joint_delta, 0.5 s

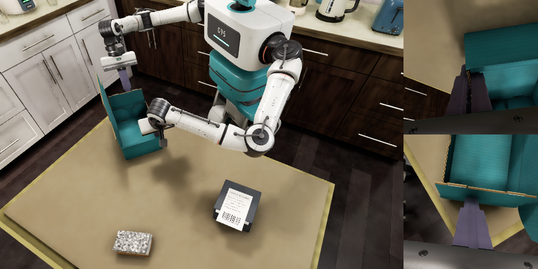R joints 71 40 -59 94 -91 89 -31, 508 -125 973, 5 39 -92, 99 -15 -1, 0. L joints 64 34 -63 91 89 -82 132, 480 66 900, -7 -46 -88, 99 -15 0, 3. Torso joints 364. Base. Camera 675 717 1632, -35 -57 -75, -85 52 0

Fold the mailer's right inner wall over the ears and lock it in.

R526371435434431506563500 L499500500497502500494498 B500500500
